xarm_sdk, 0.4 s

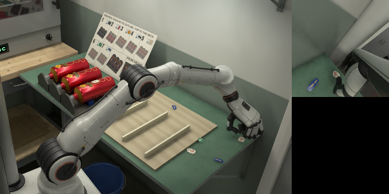R 830 -148 25, 1 -1 -100, 42 -91 1, 20, tips 24 37 154, 24 95 157, 9 62 105, -14 57 93, -31 55 84. Base. Camera -243 -779 949, 53 65 -55, 80 -60 7
arm.set_servo_cartesian([830.3, -147.6, 25.1, 179.2, 0.0, 25.1])
arm.set_gripper_position(124)
arm.move_thumb(24.1, 37.2, 154.4)
arm.move_index(24.1, 95.1, 156.6)
arm.move_middle(9.1, 61.7, 105.4)
arm.move_ring(-14.2, 57.4, 93.4)
arm.move_little(-30.6, 55.1, 84.3)
base.move(0.0, 0.0, 0.0)

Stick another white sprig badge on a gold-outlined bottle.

arm.set_servo_cartesian([831.8, -149.2, -8.3, 179.1, -0.1, 24.8])
arm.set_gripper_position(122)
arm.move_thumb(24.2, 37.3, 154.4)
arm.move_index(24.1, 95.0, 156.9)
arm.move_middle(8.9, 62.0, 105.1)
arm.move_ring(-14.3, 57.4, 93.6)
arm.move_little(-30.2, 55.2, 84.3)
base.move(-0.1, 0.1, 0.0)
